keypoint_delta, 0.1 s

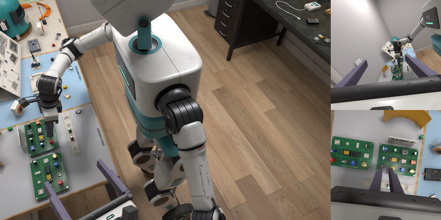R -459 948 636, -26 96 -11, -41 -1 91, 21. L -209 642 297, -65 7 76, 74 32 60, 128. Base. Camera 1814, 2 78 62, 100 -2 0

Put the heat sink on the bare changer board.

R493500450492500517508500480 L500501500500499500501499500 B500500500
